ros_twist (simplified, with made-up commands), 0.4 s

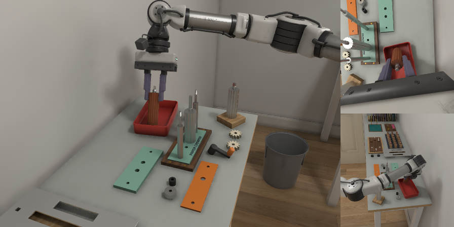R 867 128 96, -13 39 -91, 95 31 0, 29. Base. Camera 449 726 451, 46 -74 -49, -86 -51 -2

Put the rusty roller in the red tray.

twist: {linear: {x: 0.000, y: 0.000, z: -0.025}, angular: {x: 0.00, y: 0.00, z: 0.00}}
gripper: {position: 0.000}
cmd_vel: {linear: {x: 0.000, y: 0.000}, angular: {z: 0.000}}
